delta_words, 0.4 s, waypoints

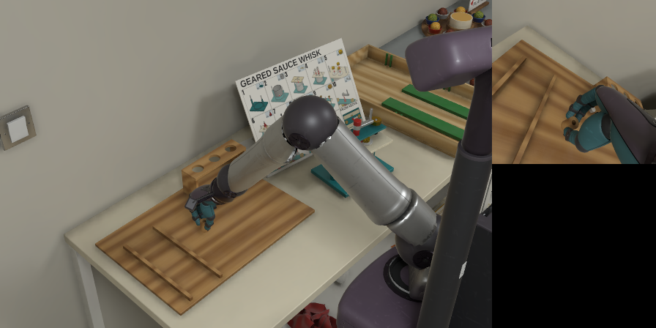R -121 1155 1235, 0 100 0, -61 -1 79, 13, tips 16 32 124, 24 59 125, 6 60 124, -10 41 57, -21 40 52. Base. Camera 1248, -1 62 79, 100 1 0

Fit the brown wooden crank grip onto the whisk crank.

R right 89 up 33 away 65 cw 2 close 13t500514496i499492498m500493498r499501499l500501499 B500500500
